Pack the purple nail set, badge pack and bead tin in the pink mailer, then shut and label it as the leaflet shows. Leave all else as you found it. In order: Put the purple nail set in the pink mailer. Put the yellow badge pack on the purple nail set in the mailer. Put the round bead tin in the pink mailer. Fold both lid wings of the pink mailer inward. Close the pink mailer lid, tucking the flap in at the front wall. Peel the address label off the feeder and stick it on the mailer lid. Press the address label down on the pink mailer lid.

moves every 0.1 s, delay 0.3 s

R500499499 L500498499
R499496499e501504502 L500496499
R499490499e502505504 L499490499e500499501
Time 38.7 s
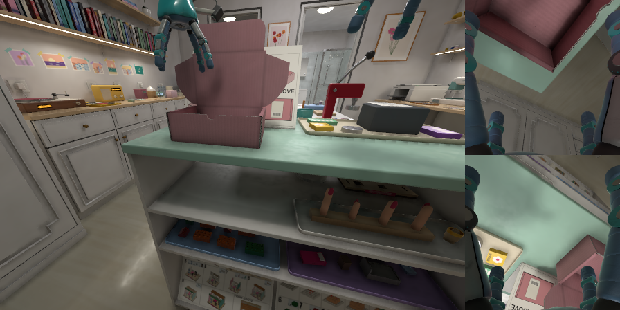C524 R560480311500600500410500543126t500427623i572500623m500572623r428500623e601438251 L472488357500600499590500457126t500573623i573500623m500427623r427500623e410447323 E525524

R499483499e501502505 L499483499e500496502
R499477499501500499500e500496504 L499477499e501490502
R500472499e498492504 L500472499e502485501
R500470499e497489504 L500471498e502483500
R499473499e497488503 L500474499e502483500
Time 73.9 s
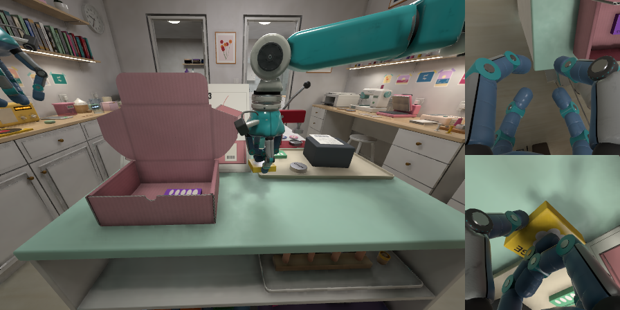C524 R516542332500600500488500599050t500475622i483500579m500538626r510500604e585477312 L399504330521598500568485572033t500523623i523500623m500477623r477500623e380464259 E486524

R454496494500502500500
R452500501500502501500
R451505507500503501500
R451507510500503501500
R454507510501503500500
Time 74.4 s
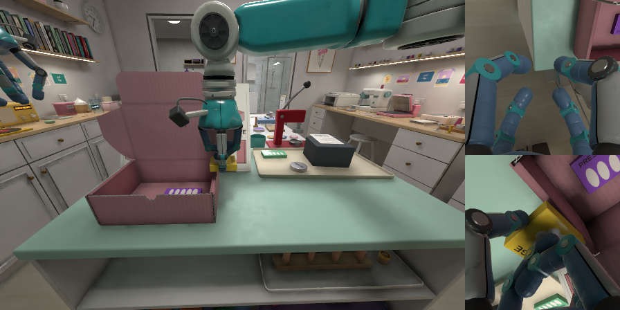C524 R492537325500600500491500600050t500475622i483500579m500538626r510500604e564475314 L399504330521598500568485572033t500523623i523500623m500477623r477500623e380464259 E486524

R471503506501502500500
hold
hold
R501499500
hold
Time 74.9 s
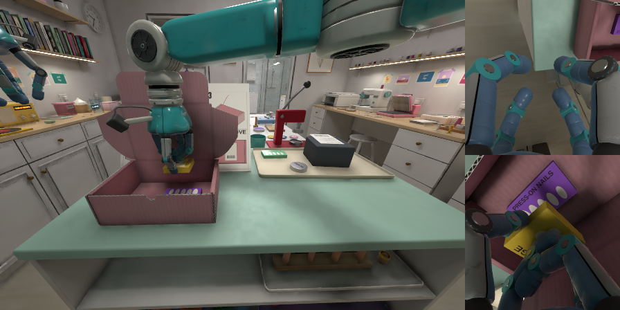C524 R469540329501600499496501600050t500475622i483500579m500538626r510500604e538478307 L399504330521598500568485572033t500523623i523500623m500477623r477500623e380464259 E486524

hold
R501510495500503501500
R502521492500506500500
R501528494500505500500e498514498
R500530498e497515496
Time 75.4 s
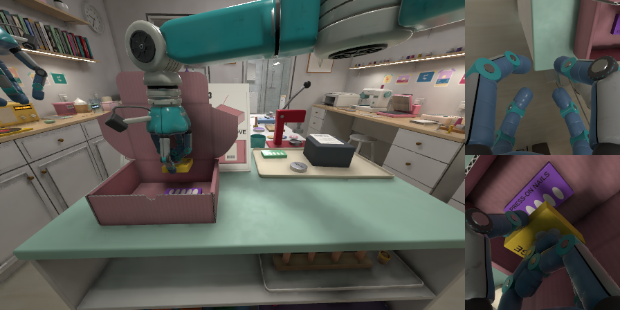C524 R469540329500600500496500600050t500475622i483500579m500538626r510500604e538478307 L399504330521598500568485572033t500523623i523500623m500477623r477500623e380464259 E486524

R500525499e496514496
R500517499
R500508499501500500500
hold
hold
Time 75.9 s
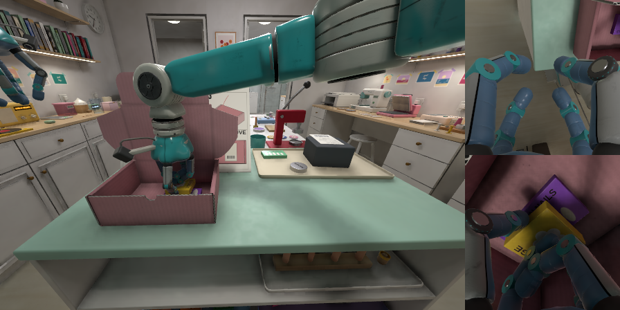C524 R469555327500600500502500600050t500475622i483500579m500538626r510500604e537486306 L399504330521598500568485572033t500523623i523500623m500477623r477500623e380464259 E486524

hold
Rt500486500m500507497
Rt500481500
Rt500481500
Rt500490500m500503497
Rt500500501m500498499
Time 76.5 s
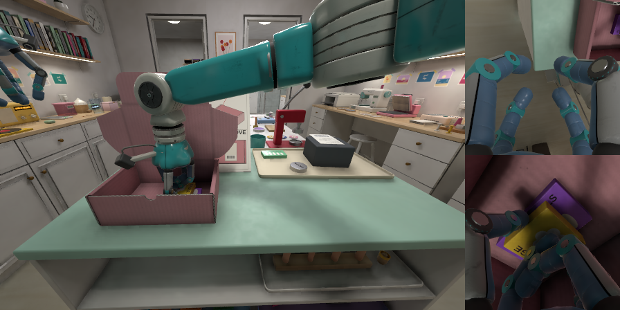C524 R469557327500600501502499600051t500473622i483500579m500538626r510500604e537487305 L399504330521598500568485572033t500523623i523500623m500477623r477500623e380464259 E486524

Rt500504501m500496500
Rt500505501
hold
hold
hold
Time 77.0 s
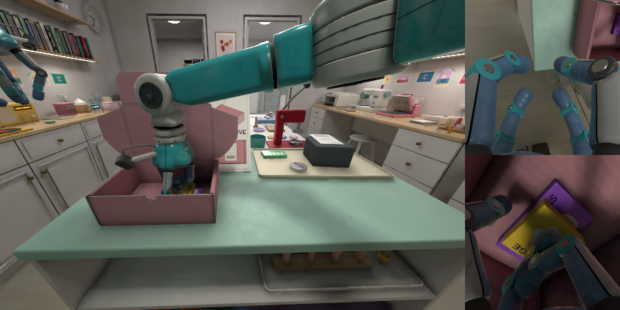C524 R469557327500600500502500600071t500458622i483500579m500542623r510500604e537487305 L399504330521598500568485572033t500523623i523500623m500477623r477500623e380464259 E486524

hold
R501477499
R504456498500499500500
R516456495501496499500
R530467490502493497500
R540476489502491497500e538481514
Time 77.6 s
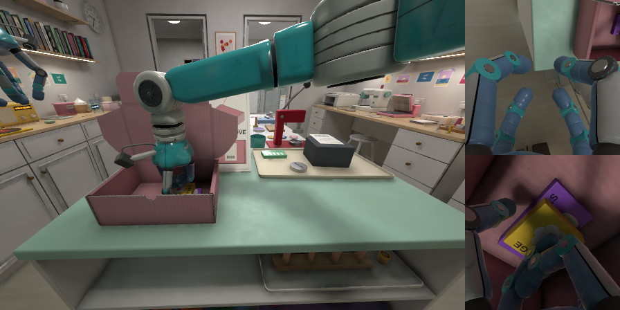C524 R469554327500600500502500600066t500461623i483500579m500540623r510500604e538485306 L399504330521598500568485572033t500523623i523500623m500477623r477500623e380464259 E486524

R545482489502489497500
R547488492502487496500
R548492497502486495500
R550498504503485494500
R551502509503484494500
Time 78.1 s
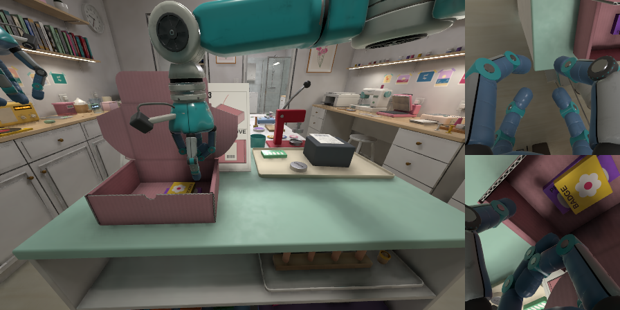C524 R485536323503600504488496599066t500461623i483500579m500540623r510500604e556474313 L399503330521598500568485572033t500523623i523500623m500477623r477500623e380464259 E486524

R549505514502483494500e538494498
R547507518502484494500e536494496
R545508521502486495500
R543509524502487495500
R541509528502487495500
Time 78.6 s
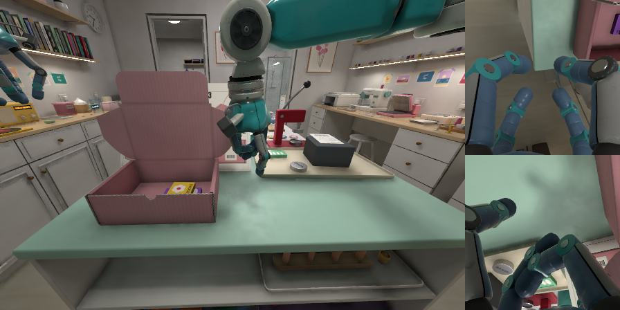C524 R512537326510599512459494591066t500461623i483500579m500540623r510500604e578470314 L399504330521598500568485572033t500523623i523500623m500477623r477500623e380464259 E486524

R540510531502488495500
R539510533501489495500
R538509534501490495500e517501494
R538510534501490496500e513499495
R535509531502491496500e512500495
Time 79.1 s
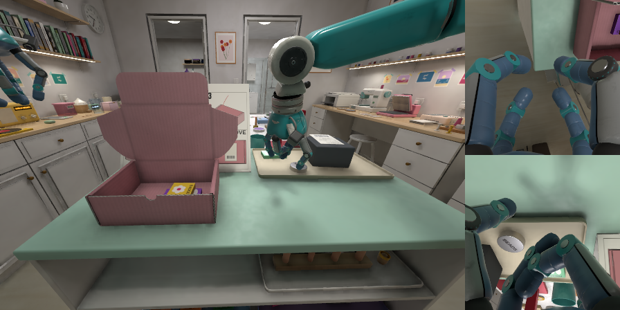C524 R536542341516597519437496578066t500461623i483500579m500540623r510500604e594470310 L399504330521598500568485572033t500523623i523500623m500477623r477500623e380464259 E486524

R522505519502494497500e507502497
R507501506
R500497500500500500500
hold
hold
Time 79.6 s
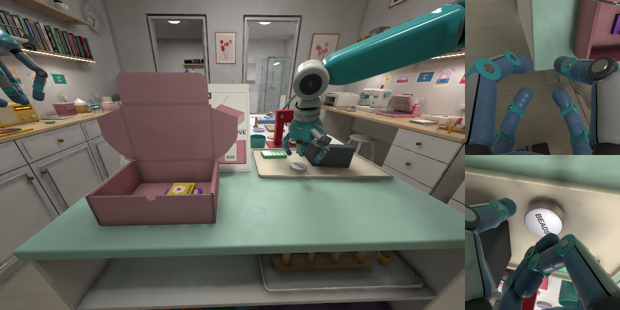C524 R554548357520595523425500566066t500461623i483500579m500540623r510500604e601471307 L399504330521598500568485572033t500523623i523500623m500477623r477500623e380464259 E486524

R501510508
R502521516
R502523515
R502517511
R503514506
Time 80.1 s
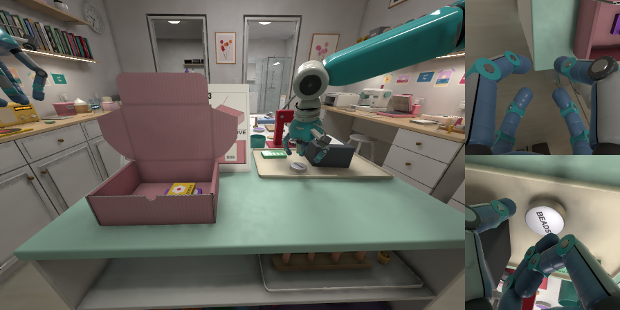C524 R555549359520595523425500566066t500461623i483500579m500540623r510500604e600472308 L399504330521598500568485572033t500523623i523500623m500477623r477500623e380464259 E486524

R503512503
R502507502
hold
hold
hold
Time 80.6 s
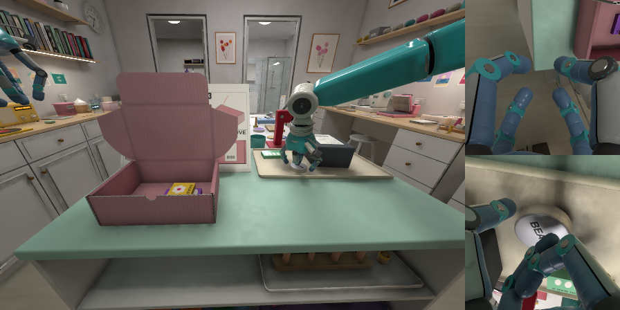C524 R556560364521595523425500566066t500461623i483500579m500540623r510500604e596479309 L399504330521598500568485572033t500523623i523500623m500477623r477500623e380464259 E486524

Rt500506500m500490500
hold
Rm500490500
Rm500490500
Rm500492500
Rt500502500m500490499
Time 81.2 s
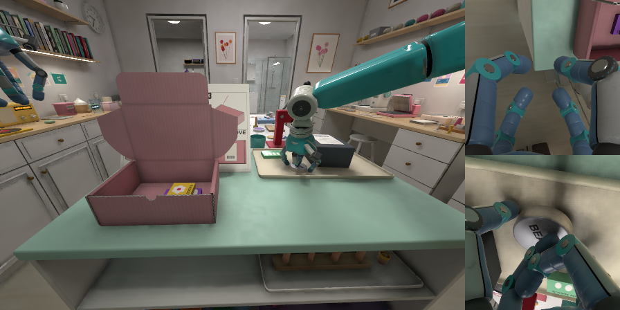C524 R556561365520595523425500566056t500464623i483500579m500534623r510500604e596480309 L399504330521598500568485572033t500523623i523500623m500477623r477500623e380464259 E486524

Rt500504500m500489499
Rt500507499m500488498
Rt500510498m500487497
Rt500513497m500484495
Rt500515495m500484494
hold
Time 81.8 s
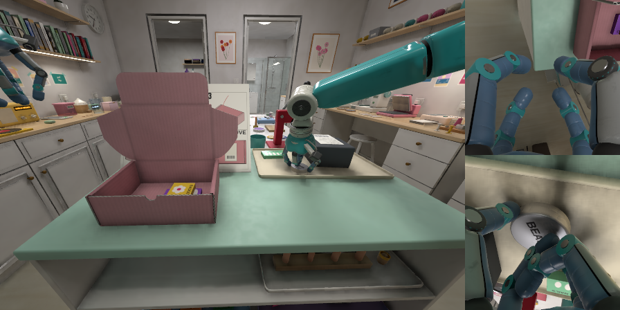C524 R556560365520595523425500566048t500465624i483500579m500526625r510500604e596480309 L399504330521598500568485572033t500523623i523500623m500477623r477500623e380464259 E486524

hold
R500496499t500501500m500496498
R500492499m500494497
R497482497500498500500t500501500m500492496
R491475492500496500500t500504499m500490496
R479476483499491501500t500507498m500488495
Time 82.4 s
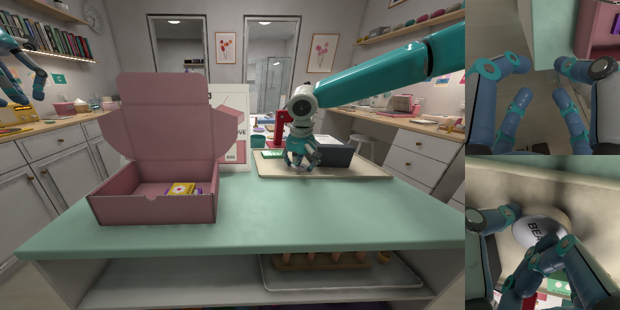C524 R556560365520595523425500566047t500467623i483500579m500527625r510500604e596479309 L399504330521598500568485572033t500523623i523500623m500477623r477500623e380464259 E486524

R468482474498485501500t500511497m500486495e496487502
R463484469498483500500
R461484468498482500500
R461484468498482501500t500503500m500497500
R461485469497482501500t500506499m500495500
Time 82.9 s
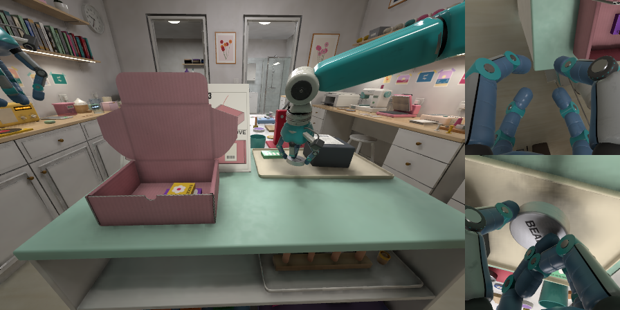C524 R547550358516596524417500555048t500464624i483500579m500525623r510500604e597473309 L399504330521598500568485572033t500523623i523500623m500477623r477500623e380464259 E486524

R462485471498483501500t500508498m500493499
R461486473498483501500t500511497m500489498
R460487477498483500500t500512496m500486495e476493505
R460488480499482500500t500512496m500484494e471493505
R458489483500482501500
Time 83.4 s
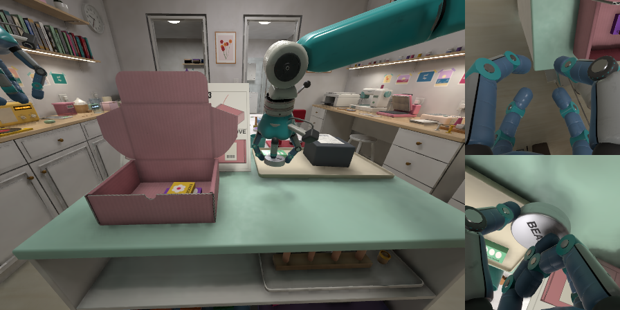C524 R525542342507597525403501525048t500465624i483500579m500527625r510500604e590469311 L399503330521598500568485572033t500523623i523500623m500477623r477500623e380464259 E486524

R456491486500482501500
R455491489500481501500
R454493491500481501500
R453494493501481502500
R453496494502481502500e464500496
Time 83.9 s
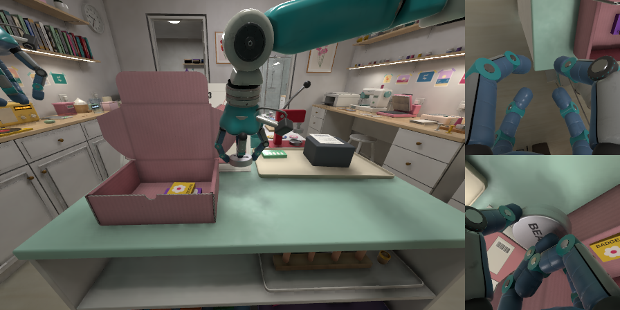C524 R502537332498597524400500491047t500467623i483500579m500528625r510500604e574467314 L399504330521598500568485572033t500523623i523500623m500477623r477500623e380464259 E486524

R453499496502482501500
R453502497502483501500
R454505498502483502500
R453505500503483502500
R452507501503483502500
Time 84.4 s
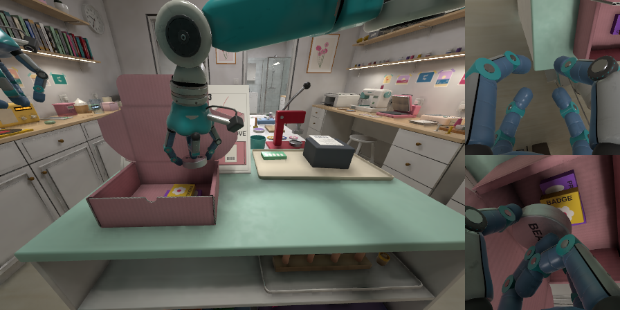C524 R476536329488597523410499457047t500467623i483500579m500528625r510500604e554470312 L399505330521598500568485572033t500523623i523500623m500477623r477500623e380465259 E486524

R454507501503483502500
R472504500502489501500
R491501499
R500498500501500501500
hold
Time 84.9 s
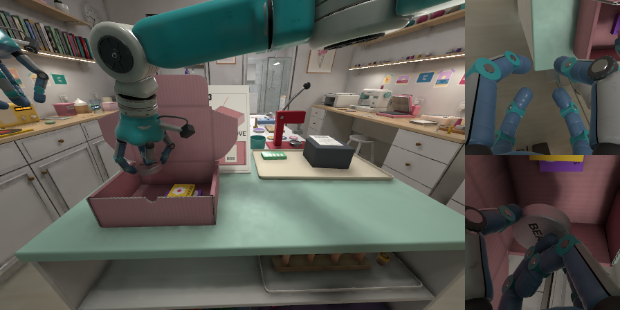C524 R450541329479595521428499430047t500467623i483500579m500528625r510500604e532477304 L399505330521598500568485572033t500523623i523500623m500477623r477500623e380465259 E486524

R500499499501499500500
R500500498500493500500
R500501496500486500500
R500503496500483500500
R500506496500484500500
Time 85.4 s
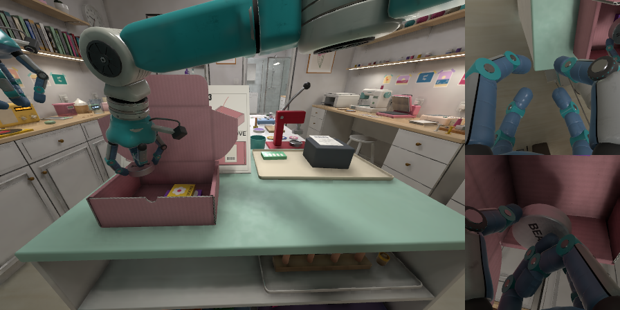C524 R448541329477595522431500428047t500467623i483500579m500528625r510500604e530478303 L399505330521598500568485572033t500523623i523500623m500477623r477500623e380465259 E486524

R500514497500489500500
R501523498500495500500
R500530498500498500500
R500532499
R500526499
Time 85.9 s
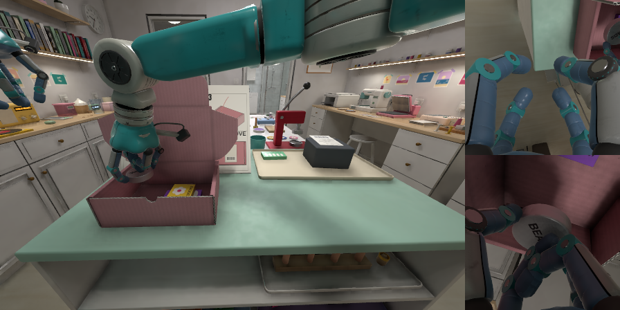C524 R448545328473595515452500412047t500467623i483500579m500528625r510500604e532481304 L399505330521598500568485572033t500523623i523500623m500477623r477500623e380465259 E486524

R500517499
R500508500
hold
hold
hold
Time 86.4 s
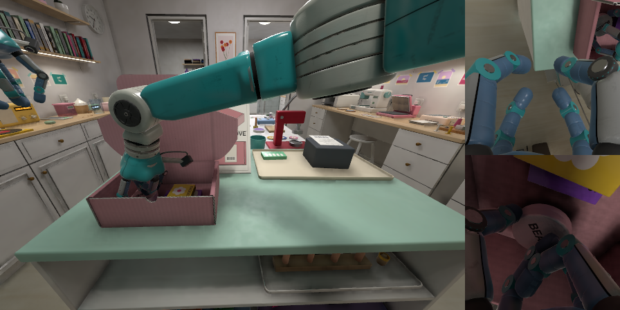C524 R448560327473595514453500412047t500467623i483500579m500528625r510500604e530490301 L399505330521598500568485572033t500523623i523500623m500477623r477500623e380465259 E486524

Rt500492500m500512500
Rt500487499
Rt500484499
Rt500494500m500509499
Rt500503501m500502499
Rt500508501
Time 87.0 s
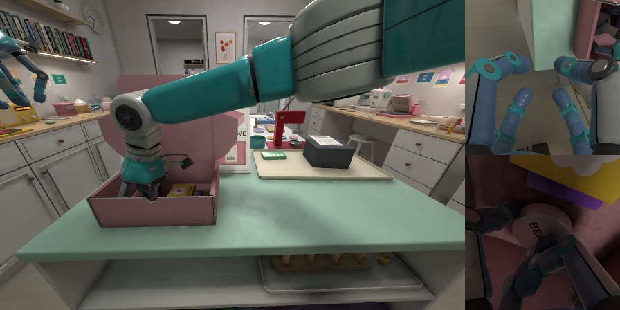C524 R448561327473595514453500412057t500462623i483500579m500533625r510500604e530491300 L399505330521598500568485572033t500523623i523500623m500477623r477500623e380465259 E486524

Rm500498499
hold
hold
Rt500501500
hold
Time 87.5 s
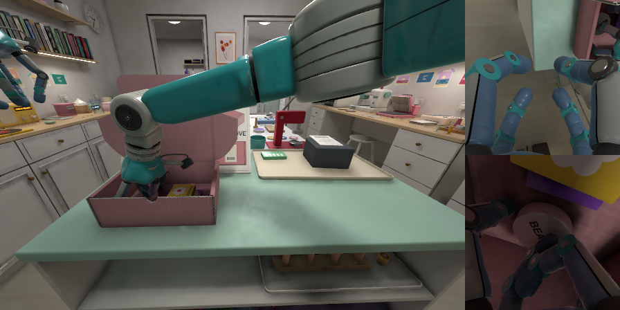C524 R448561327473595514453500412064t500461623i483500579m500538624r510500604e530491300 L399505330521598500568485572033t500523623i523500623m500477623r477500623e380465259 E486524

hold
R501477499t500507500i529500539m500491500r467500519e504484506 L515502508
R502456499t500511500i540500544m500488500 L529505517
R509451499499501500500t500512500m500487499r470500515 L535506522500499500500
R517457498t500504500i526500517m500497499r487500504 L534506521
R528462499498502499500t500505498i502500502m500491497r504500498 L534506520
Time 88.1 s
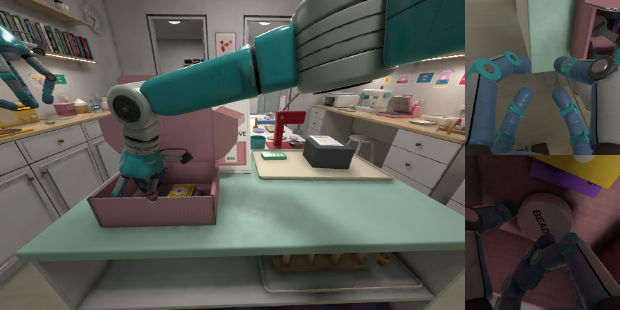C524 R448555327473595515453500412057t500465623i488500594m500535623r499500614e531489302 L403506332521598500568485572033t500523623i523500623m500477623r477500623e381465260 E486524

R538467499497503499500t500503500i504500501m500497500r497500500 L532505519501499501500
R544469499496504499500t500505498i496500498m500493498r505500498e544478515 L520503512
R545470499496504499500t500510497i489500495m500487496r511500495 L507500503
R543470500497503499500t500514494i482500490m500481491r519500490 L500498499
R543472502497502499500t500510496i486500493m500486493r514500493
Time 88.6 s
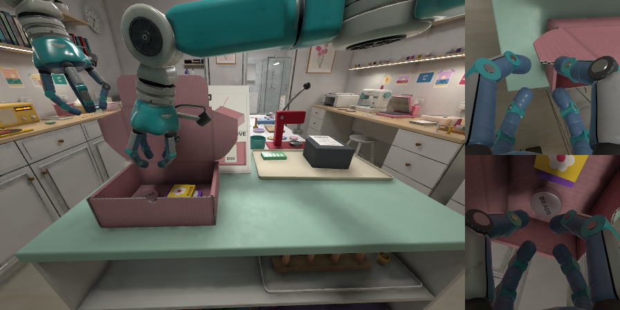C524 R461534327473596512450497414035t500475622i519500622m500523622r481500622e545475310 L421510344520598500567486573033t500523623i523500623m500477623r477500623e396467272 E486524

R543473506t500494503i513500505m500509504r487500505 L501498499
R542474508499501500500m500514507
R542474510499501499500t500490505
R541475514498501499500t500496502
R532480521496503499500
